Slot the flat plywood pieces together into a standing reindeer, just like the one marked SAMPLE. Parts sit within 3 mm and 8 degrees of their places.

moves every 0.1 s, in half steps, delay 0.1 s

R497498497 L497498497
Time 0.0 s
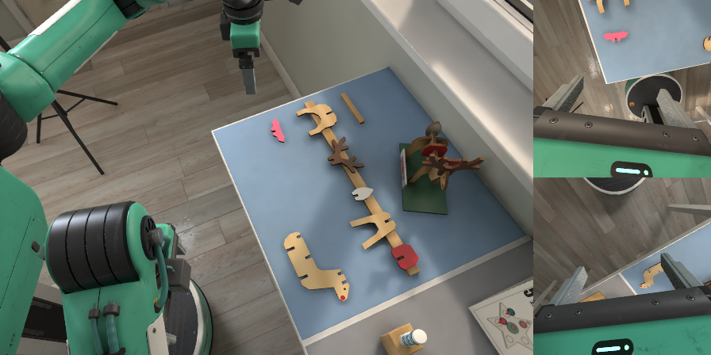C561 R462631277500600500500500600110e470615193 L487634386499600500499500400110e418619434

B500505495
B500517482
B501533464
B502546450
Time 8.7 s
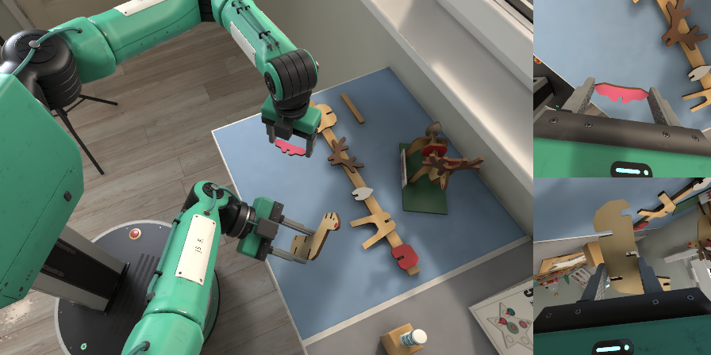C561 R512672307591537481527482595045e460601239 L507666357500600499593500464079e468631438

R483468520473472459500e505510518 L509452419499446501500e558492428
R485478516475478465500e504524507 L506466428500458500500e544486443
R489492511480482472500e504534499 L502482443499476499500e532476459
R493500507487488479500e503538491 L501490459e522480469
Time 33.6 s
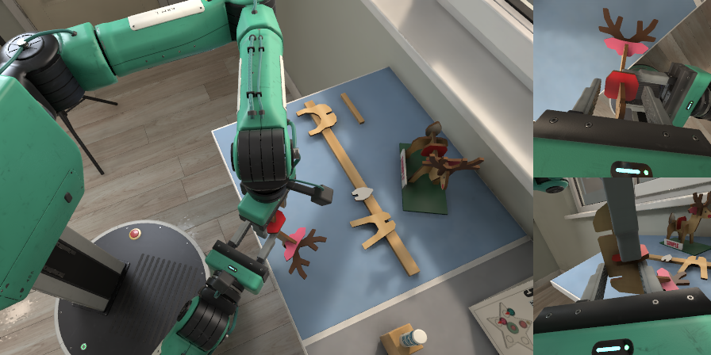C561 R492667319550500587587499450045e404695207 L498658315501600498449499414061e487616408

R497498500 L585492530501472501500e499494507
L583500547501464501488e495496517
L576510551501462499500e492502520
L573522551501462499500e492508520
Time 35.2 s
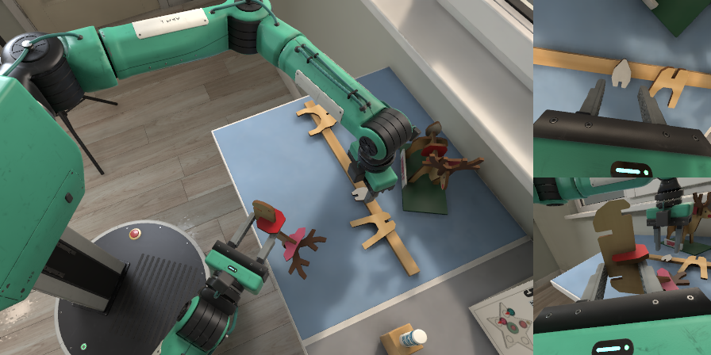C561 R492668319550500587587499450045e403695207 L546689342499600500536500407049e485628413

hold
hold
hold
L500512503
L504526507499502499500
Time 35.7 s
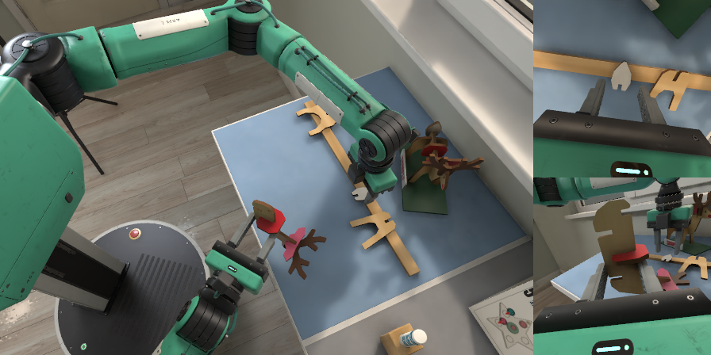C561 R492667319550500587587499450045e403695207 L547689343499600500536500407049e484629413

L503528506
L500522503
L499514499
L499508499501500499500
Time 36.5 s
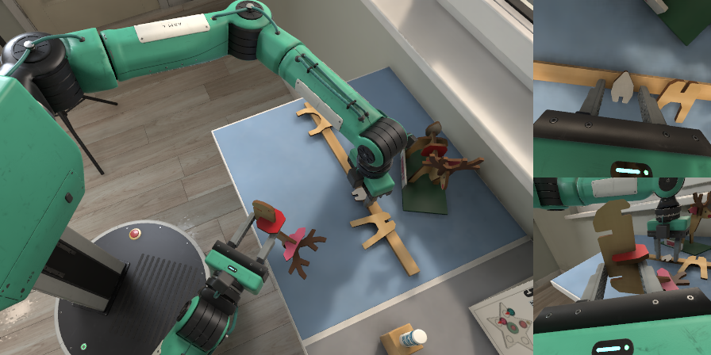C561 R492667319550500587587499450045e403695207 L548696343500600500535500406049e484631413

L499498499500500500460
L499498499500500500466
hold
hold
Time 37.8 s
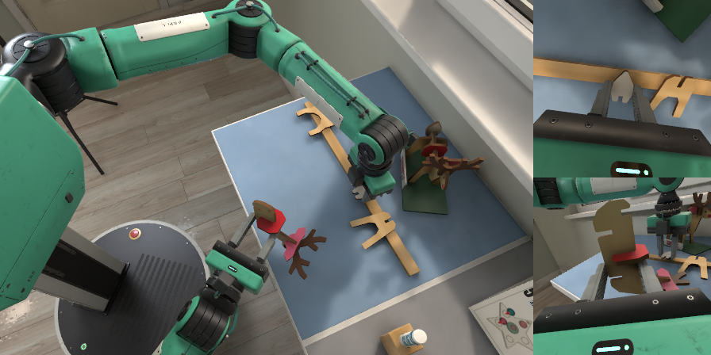C561 R492668319550500587587499450045e403695207 L546690342500600500533500405031e484628413

L447434454500534500500
L443440450500536500500
L441442449500536500500
L441444449500536500500
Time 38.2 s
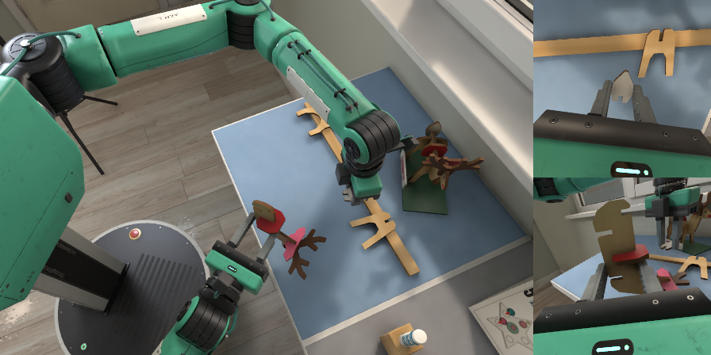C561 R492667319550500587587499450045e403695207 L536676333501600500508500400031e485623412

L441444449499536501500
L440444447499536501500e511472477
L440444447500536500500e511474474
L441444449500536500500e514474469
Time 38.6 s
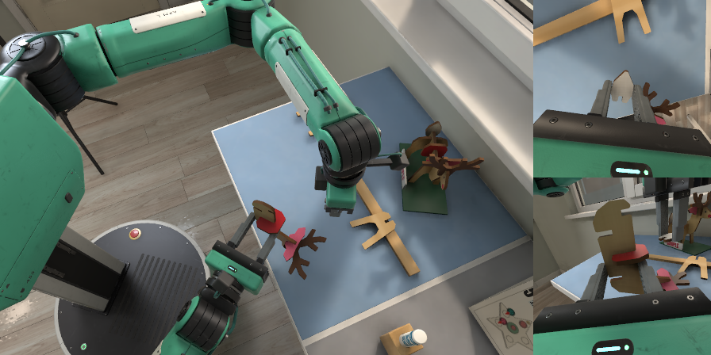C561 R492668319550500587587499450045e403695207 L524665322501600499482499402031e487618409

L440444447499536501500e512480467
L441446451500534500500e511480469
L444452460500530500500
L449462472500524500500
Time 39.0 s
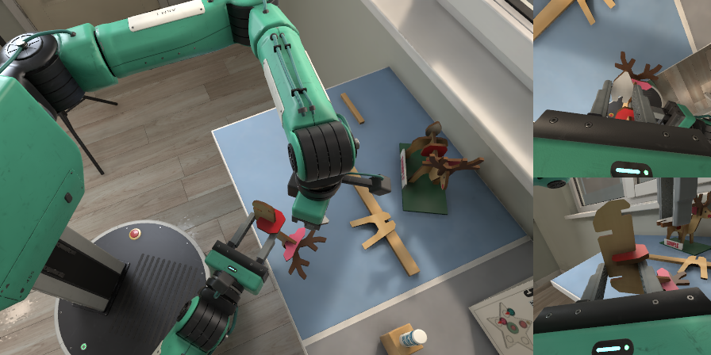C561 R492667319550500587587499450045e403695207 L512654312501600499457499410031e489613402

L455476489499514501500
L463488503
L477494509
hold
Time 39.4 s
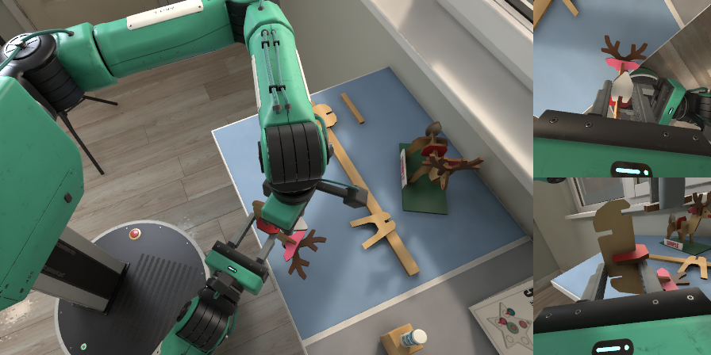C561 R492667319550500587587499450045e403695207 L503650310500600498449499414031e489612403

L497498500
hold
hold
L493500502501500501500
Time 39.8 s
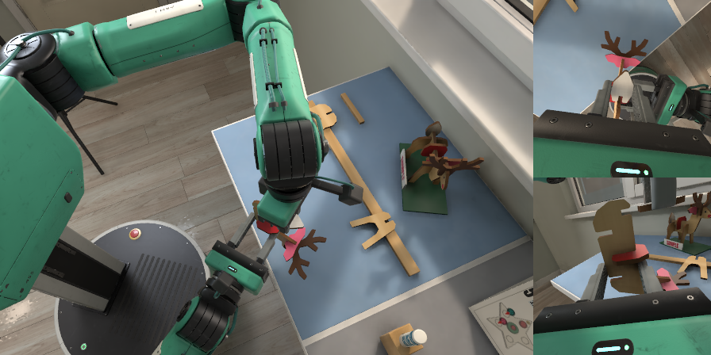C561 R492668319550500587587499450045e403695207 L503650311500600498450499414031e489612403

L489500503503500503500
L486500503503500503500
L487498504
L489498506
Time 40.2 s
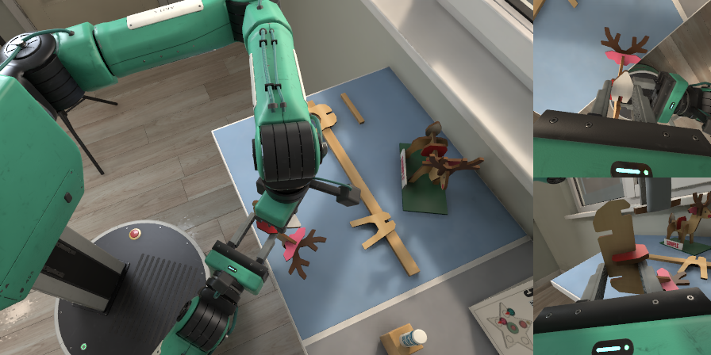C561 R492667319550500587587499450045e403695207 L501650311498600500449499414031e489612403

L487498507
L486498506
L487498504
L489498506
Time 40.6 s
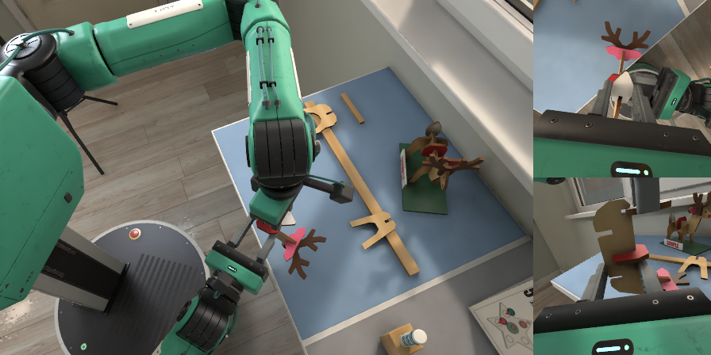C561 R492667319550500587587499450045e403695207 L499650313498600500450499414031e489612404

L489498506
L487498504
L486498506
L487498504
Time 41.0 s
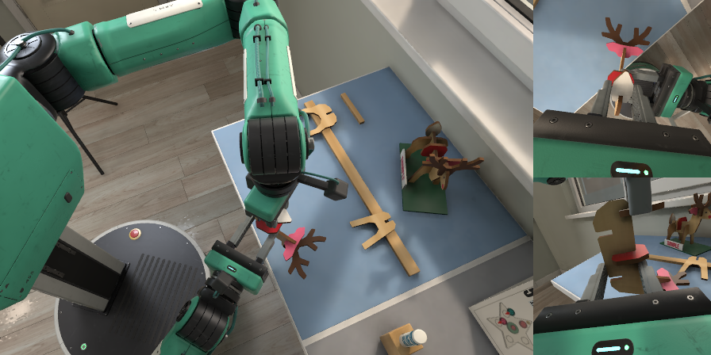C561 R492667319550500587587499450045e403695206 L497650314499600500449499414031e488612406

L490498504
hold
hold
hold
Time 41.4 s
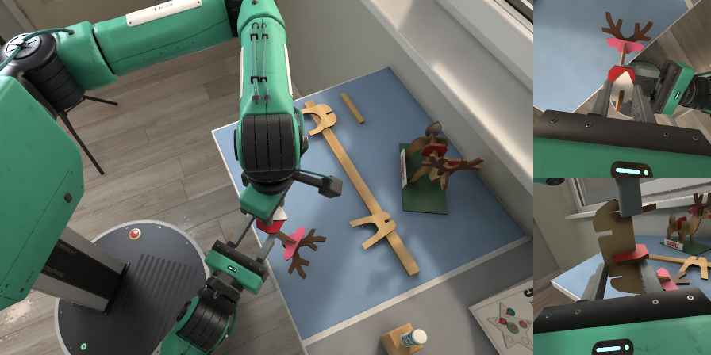C561 R492667319550500587587499450045e403695206 L496650315499600500450499414031e488612406

L496498499501500501515
L496498499501500501513
L497498500500500500500
hold
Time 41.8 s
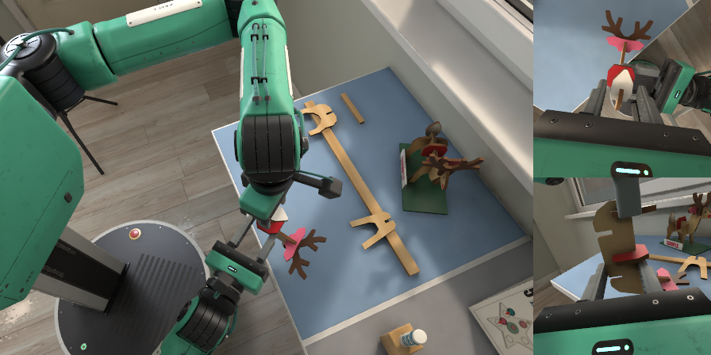C561 R492667319550500587587499450045e403695207 L496650315498600500450499414044e488612406

L503486497
L511466491
L525444491500496500500
L541430495500488500500e503456480
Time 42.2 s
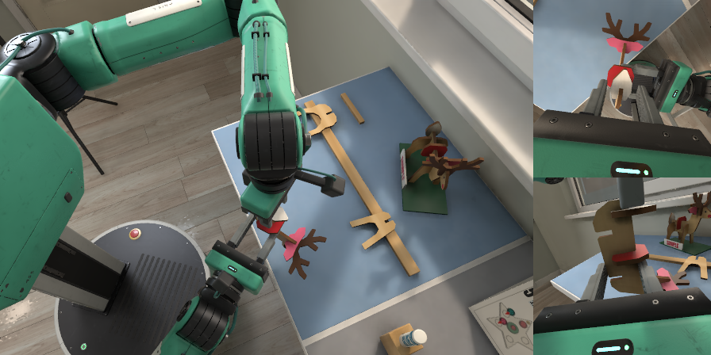C561 R492667319550500587587499450045e403695207 L498645314498600500450499414044e489610404

L565434502500478500500e497438489
L588462507501472499500e498456487
R503494497 L603486514500468497540e501482487
R510488490500502500500 L608504515500468497540e507500479
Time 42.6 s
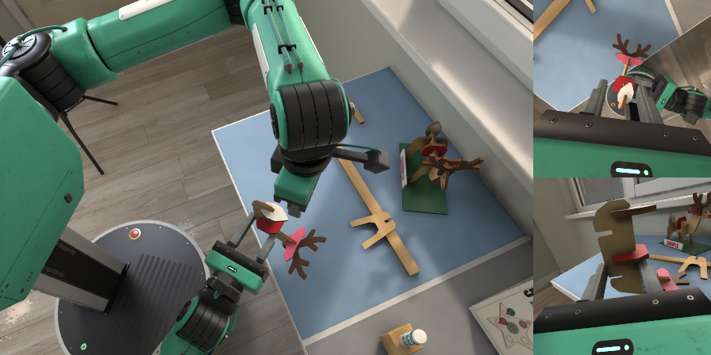C561 R492667319550500587587499450045e404695207 L513635314498600500465500406044e488600402

R521476481500506500500 L586506514501474499540e507504479
R529468473500508500500 L540504505501488499519e503500489
R536458466500510500500 L507500501500496497500e501502496
R540454461500510500500e516498512
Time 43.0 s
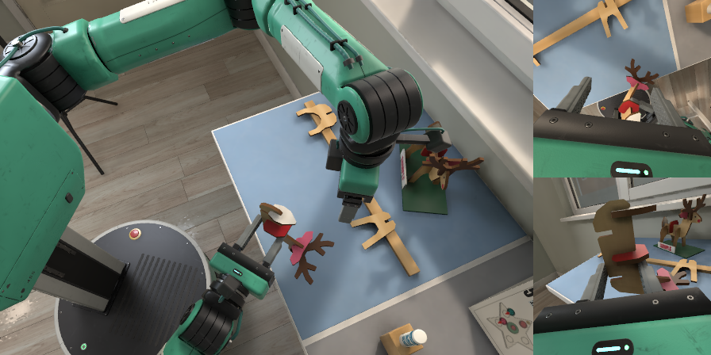C561 R498663314554501584584500446045e406694206 L528636316498600500479500402088e489600400

R546452458500512500500e516504524
R549452458501512499500e519500524
R549452458501512499500e520504531 L518512501500492500500
R546452458500512500500e523504534 L554536508500480500500
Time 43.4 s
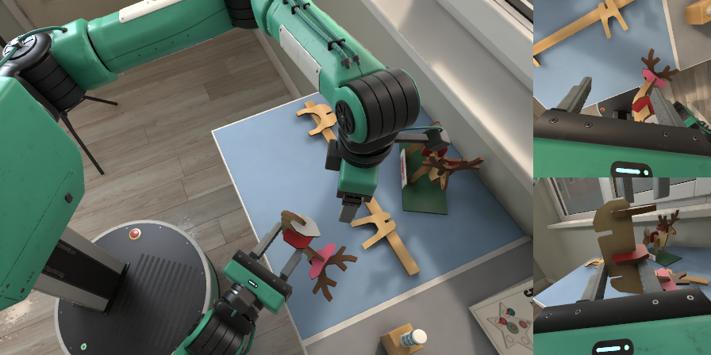C561 R508653306560500580580500440045e410694212 L528636316499600500480500402088e489601399

R546454458500512500500e525504541 L568566510500472500500
R549452458500512500500e529496531 L555588509501468499500
R547452460500512500500e530492529 L530600504501466499500
R545450457500514500500e533492535 L510608501501466499500
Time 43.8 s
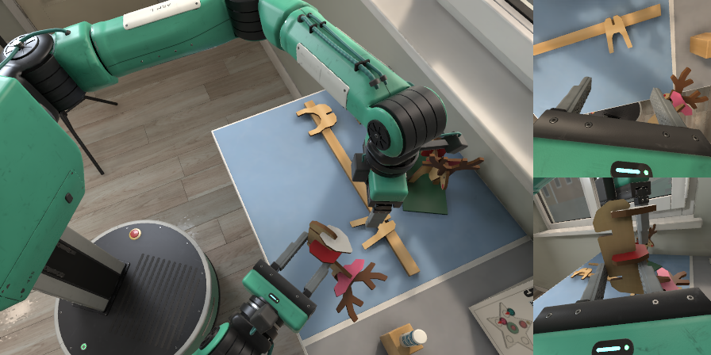C561 R519643297567501574574500433045e415694218 L540651318498600500501500400088e491609397

R545452457501514499500e534486525 L499608501499468499500
R546452458501512499500e537478516 L496610501499468499500
R545454460500512500500e536480526 L496602501500468497500
R538458464500510500500e533484529 L496588499501472499500
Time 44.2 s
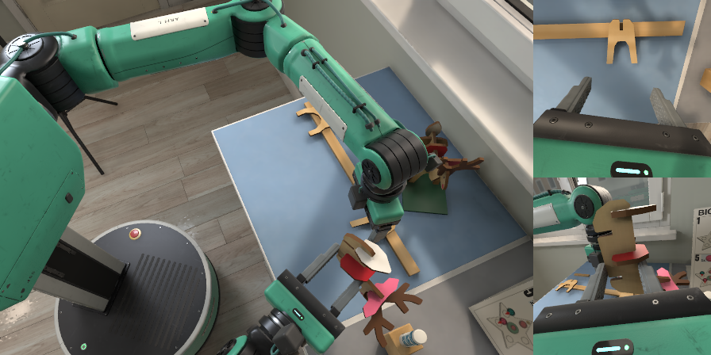C561 R529634288573500568568500427045e422690224 L541675318499600500525500403088e491619398

R529466470500508500500e527484518 L496570501500480500500
R522474477500506500500e521484504 L497550500
R511482486500504500500e513488498 L497530500500496500500
hold
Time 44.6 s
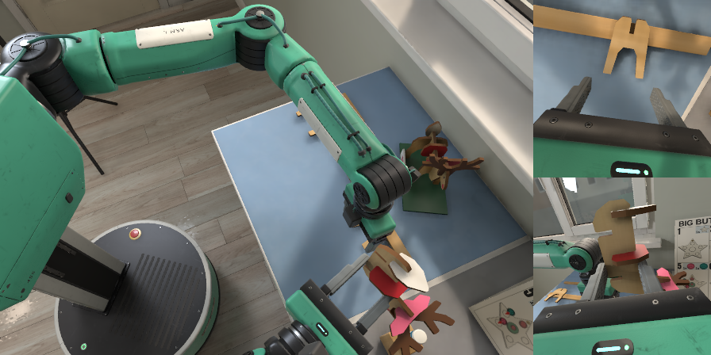C561 R536628283576501564564500424045e427688226 L541689318499600500537501407088e491625397

hold
R497498500
L497498500
L500504500503500494500
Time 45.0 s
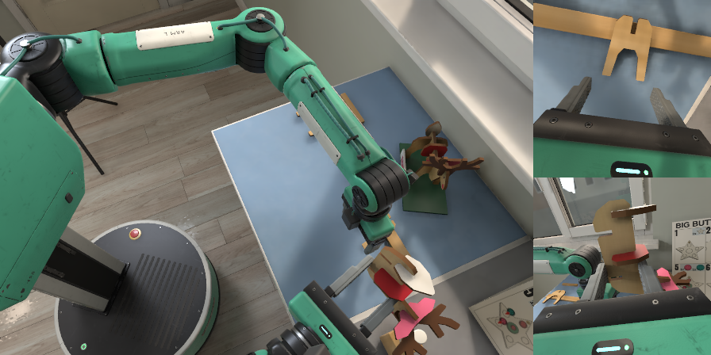C561 R536627282577501564564500423045e427687226 L541690318499600500537501407088e491625397

L503512500507500487500
L504518499510500481500
L504522499508498480500
L501524501507498484500
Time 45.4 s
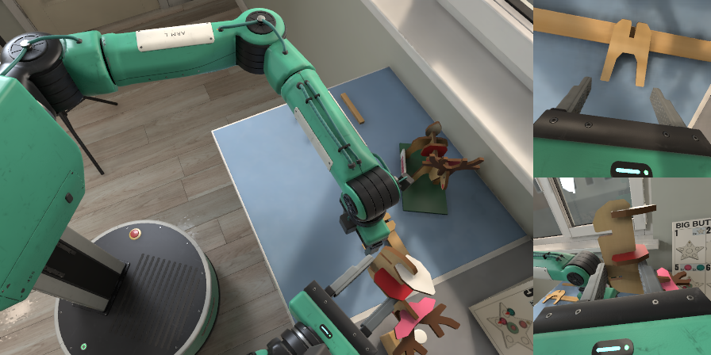C561 R536627282577501564564500423045e427687226 L542694318510599506538502408088e491625396

L499520501504500493500
L499514499
L497508500
L497502500
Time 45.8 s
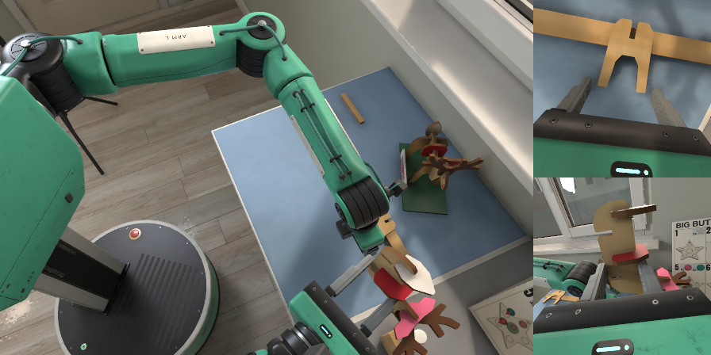C561 R536627282577501564564500423045e427687226 L542697318513599508538502408088e491627396

hold
L497498500500500500460
L497498500500500500460
L497498500500500500460
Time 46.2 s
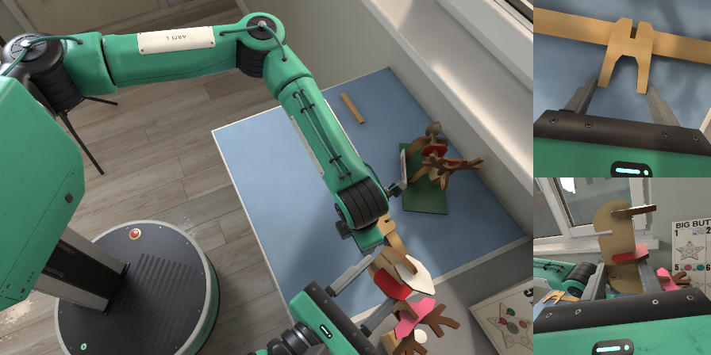C561 R536627282577501564564500423045e427687226 L542698319513599508538502408070e491627396

L499498499500500500490
L499498499500500500490
L497498500500500500490
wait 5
L497476500
L493452499500504500500
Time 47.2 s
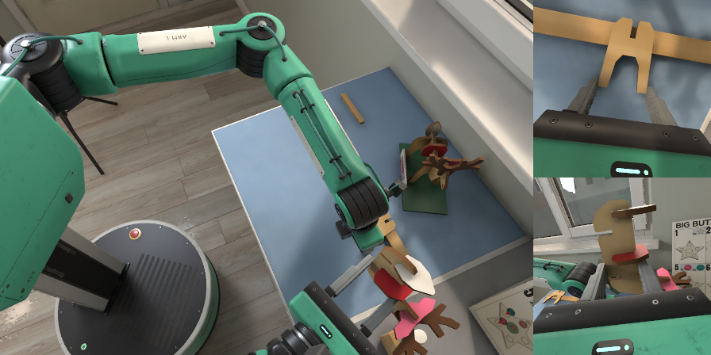C561 R536627282577501564564500423045e427687226 L542696319513599508538502408070e491627396

L477428495499522501500e499462516
L460418492499542504500
L446414492500550506500
L440416492499552507500
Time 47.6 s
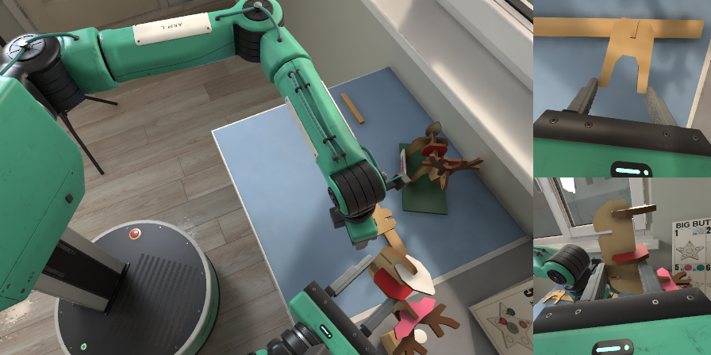C561 R536627282577501564564500423045e427687226 L535680318513599504514502401070e490618401

L439418491499552507500
L440418490500552508500
L440416490502552507500e497464506
L445414488502552507500e497462503
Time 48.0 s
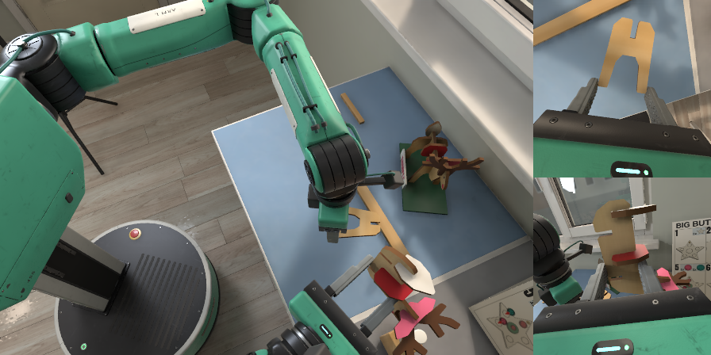C561 R536627282577501564564500423045e427687226 L523663316508600499475501403070e488611405

L450412488502552507500e500460492
L457410484503552506500
L469406478503552506500
L480406475504552507500
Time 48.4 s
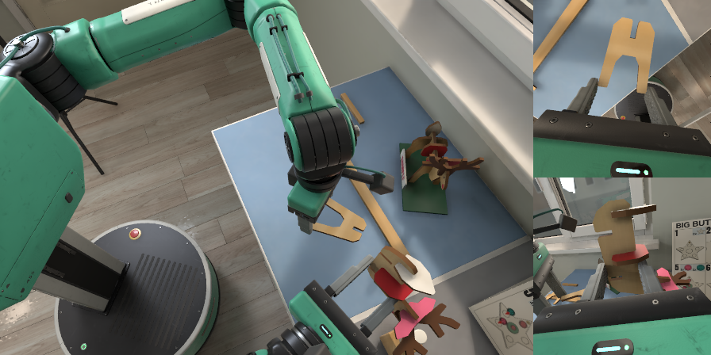C561 R536627282577501564564500423045e427687226 L514644313503600499441501420070e488603404

L494420472506544506500
L504440467503534503500
L512464467501520501500
L517484471
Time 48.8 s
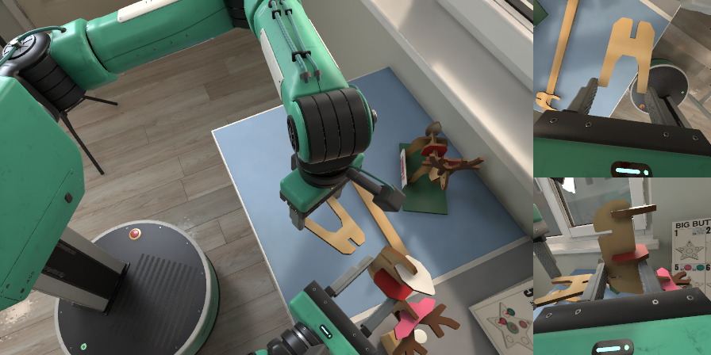C561 R536627282577501564564500423045e427687226 L515631307499600501422500438070e490597395

L511496483
hold
hold
hold
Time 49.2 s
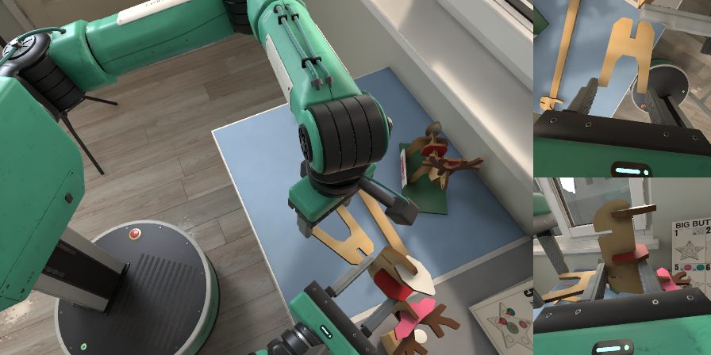C561 R536627282577501564564500423045e427687226 L516631305500600501422500438070e490597392

hold
L500498497
L501498493501500501500
L503496491503500503500
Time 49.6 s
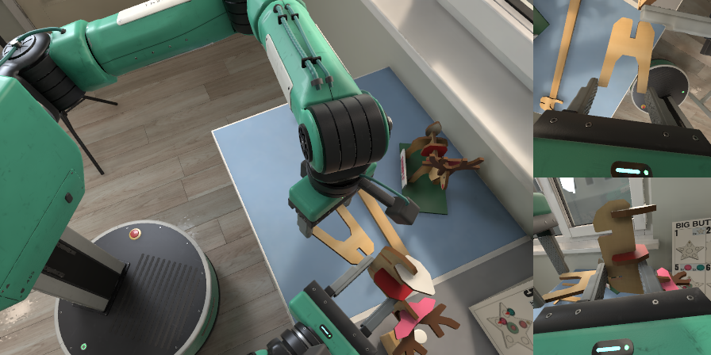C561 R536627282577501564564500423045e427687226 L517631304499600501422500438070e491597391

L501496490
L503496491501500501500
L503496491e501494484
L504496490
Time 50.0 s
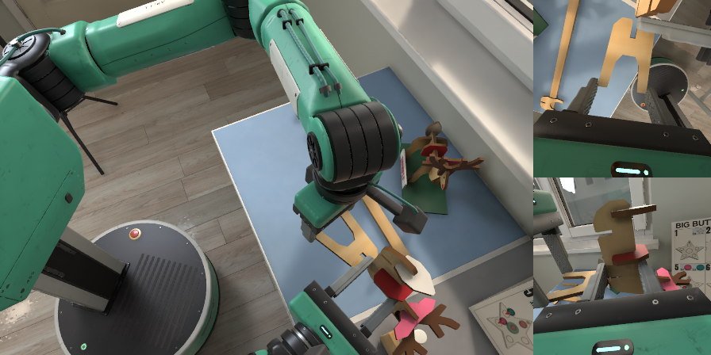C561 R536627282577501564564500423045e427687226 L518631302498600503422500438070e491596388

L504498490
L506498491
L506498491
L506498491
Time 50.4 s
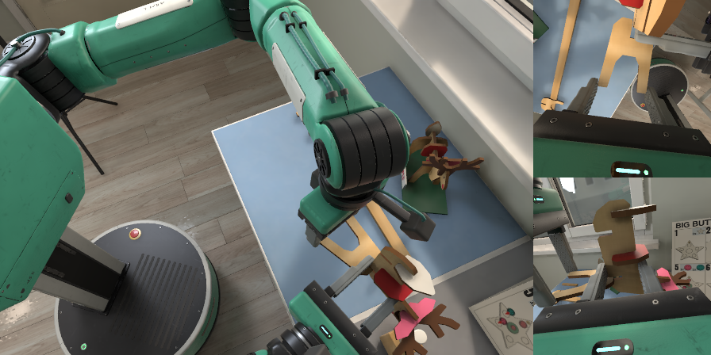C561 R536627282577501564564500423045e427687226 L520631300497600502422500438070e491596386

L504498490
L504498490
L506498491
L506498491
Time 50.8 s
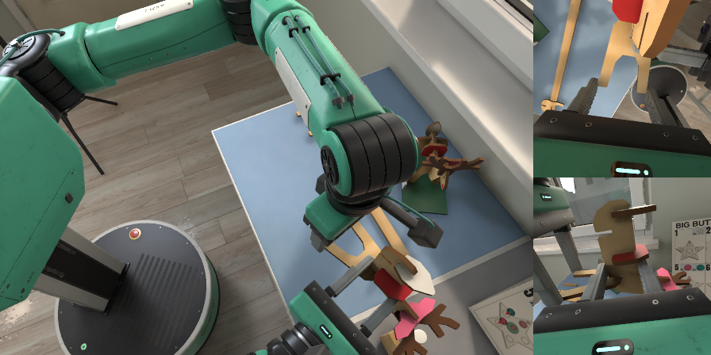C561 R536627282577501564564500423045e427687226 L521631298497600502422500438070e492596383

L504498493
L504498490
L505498489
R496498501500500500500 L496498501
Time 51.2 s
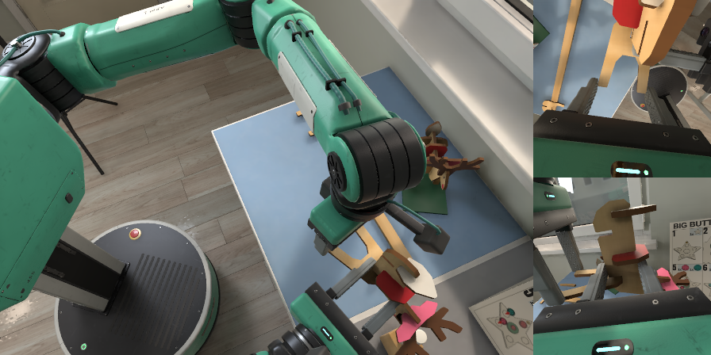C561 R537627281578501563563500422045e427687225 L522631297497600503422500438070e492596381

hold
hold
hold
hold
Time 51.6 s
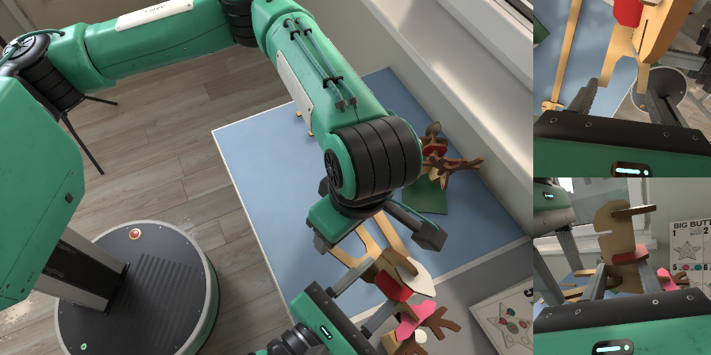C561 R537627282577501563563500423045e427687226 L522631298498600502422500438070e492596383

hold
hold
L494500503
hold
L500500497
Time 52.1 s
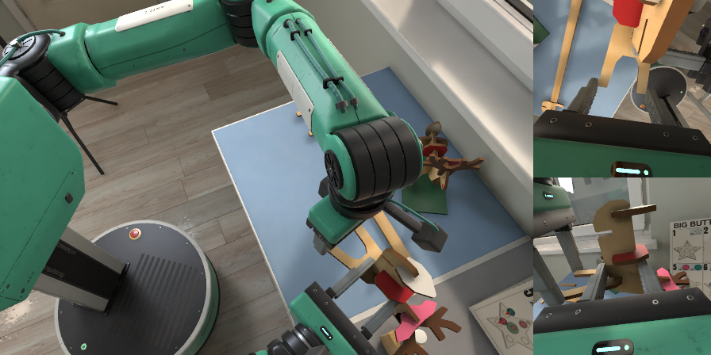C561 R537627282577501563563500423045e427687226 L521631298498600502422500438070e492596383

L504498493501500501500
L506498491
L506498491
L506498491
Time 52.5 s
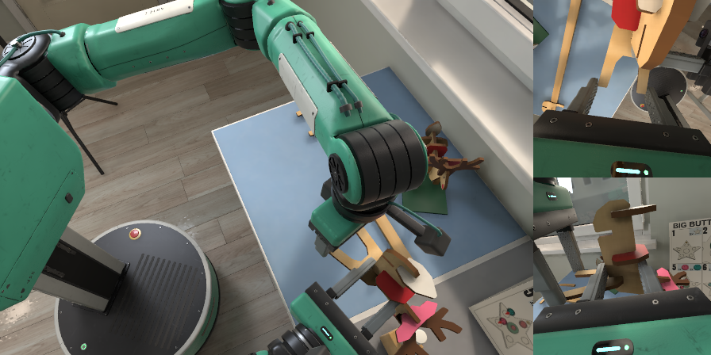C561 R537627281578501563563500422045e427687226 L522631296497600503421499438070e492596381

L506498491
L506498491
L504498493
L503498494
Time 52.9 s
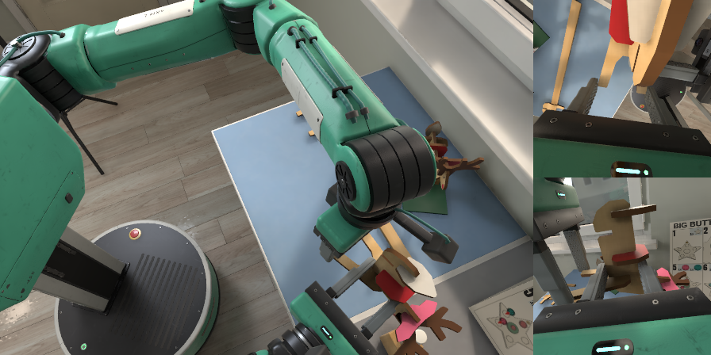C561 R537627282578501563563500422045e427687226 L524631294497600503422499438070e492596378

L504498496
hold
hold
hold
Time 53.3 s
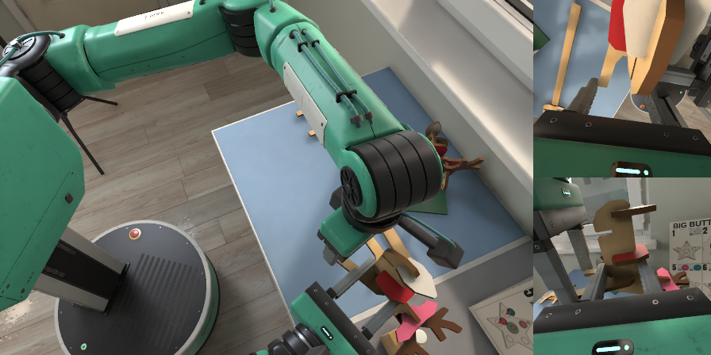C561 R537627281578501563563500422045e427687226 L525631293497600503421499438070e492596377

L499498501499500499514
L499498501499500499512
hold
hold
L496492501
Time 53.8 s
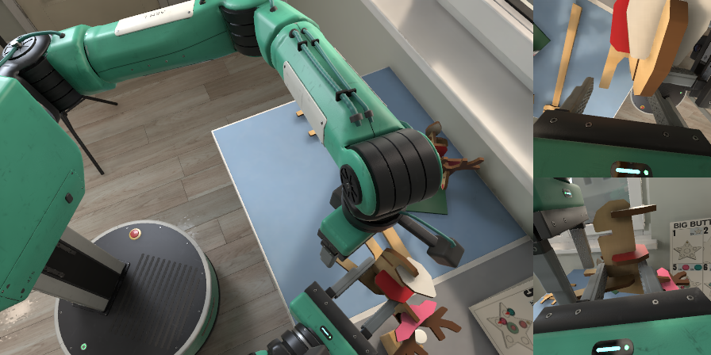C561 R537627282577501563563500423045e427687226 L525631294497600502421499438082e492596378

L489476511
L482468530500496500500e490466527
L483488564500488500500e487470562
L486518592500478500500e487498588
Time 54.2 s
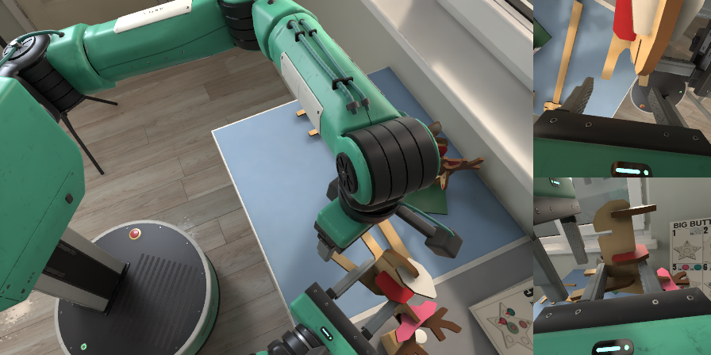C561 R537627281577501563563500423045e427687226 L523627298497600503423500437082e490591385

L489544601500470500500
R499500504 L492554598500464500522
R493508513e496512530 L491558595499462501500
R486518523e489524551 L490558593499462499500
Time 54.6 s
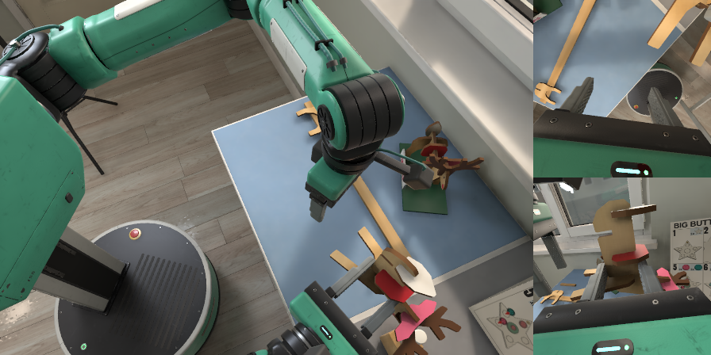C561 R537628282578501563563500422045e427689228 L521637319497600502439500420099e486597406

R481528537e482530550 L490558593499462499500
R477536547e475534563 L490558593500462500500
R475544554501498499500e469536573 L490558593500462500500
R474548558 L490558591500464500500
